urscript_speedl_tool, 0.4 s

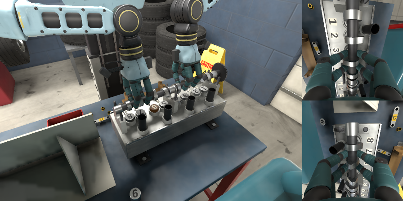R -36 334 378, 10 98 -18, -47 21 86, 14, tips 19 -15 130, 19 14 130, -19 14 131, -19 -15 131. L 119 333 461, 10 98 -18, 47 -21 -86, 14, tips 19 15 130, 19 -15 130, -19 -15 131, -19 15 130. Base. Camera 509, 0 66 75, 100 0 0

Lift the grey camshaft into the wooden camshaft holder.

speedl(in_tool([0.000, 0.074, -0.083, 0.00, 0.00, 0.00]), a=5) # right
rq_move(254) # right
set_thumb([0.000, 0.000, 0.000]) # right
set_index([0.000, 0.000, 0.000]) # right
set_middle([0.000, 0.000, 0.000]) # right
set_ring([0.000, 0.000, 0.000]) # right
speedl(in_tool([0.000, -0.072, -0.082, 0.00, 0.00, 0.00]), a=5) # left
rq_move(255) # left
set_thumb([0.000, 0.000, 0.000]) # left
set_index([0.000, 0.000, 0.000]) # left
set_middle([0.000, 0.000, 0.000]) # left
set_ring([0.000, 0.000, 0.000]) # left
set_base([0.000, 0.000, 0.000])
